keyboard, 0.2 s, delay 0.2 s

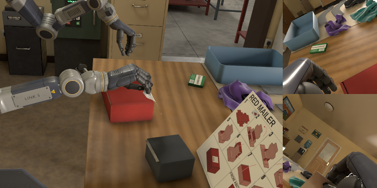R 55 476 901, 75 62 23, 59 -79 18, 0, tips 15 45 123, 21 54 125, 3 53 125, -12 45 120, -28 51 110. L -20 503 1245, 5 98 -20, -97 0 -25, 3, tips 15 -38 125, 21 -56 125, 4 -56 126, -12 -56 121, -28 -59 109. Base. Camera 675, 4 49 87, 100 -9 0

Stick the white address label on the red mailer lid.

R> a12 f1 w43 thumb -1 -1 0 L> w1 x1
